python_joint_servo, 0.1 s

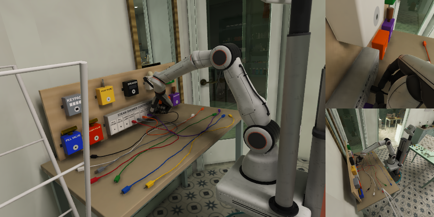R joints 2 20 92 -46 57 101, 749 -87 51, 45 23 -86, 0 -97 -26, 0, tips 23 52 154, 27 83 157, 9 63 90, -14 61 80, -31 59 73. Torso joints 326. Base. Camera -161 821 485, 65 -70 -30, -75 -65 -10
arm.servo_j([0.029, 0.347, 1.598, -0.798, 0.996, 1.770])
arm.gripper.move(0.000)
arm.move_thumb(0.023, 0.052, 0.154)
arm.move_index(0.027, 0.083, 0.157)
arm.move_middle(0.009, 0.063, 0.090)
arm.move_ring(-0.014, 0.061, 0.080)
arm.move_little(-0.031, 0.059, 0.073)
torso.move(0.326)
base.move(0.000, 0.000, 0.000)

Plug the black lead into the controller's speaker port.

arm.servo_j([0.028, 0.348, 1.598, -0.803, 0.996, 1.767])
arm.gripper.move(0.004)
arm.move_thumb(0.024, 0.046, 0.154)
arm.move_index(0.025, 0.087, 0.156)
arm.move_middle(0.009, 0.062, 0.100)
arm.move_ring(-0.014, 0.059, 0.088)
arm.move_little(-0.030, 0.056, 0.082)
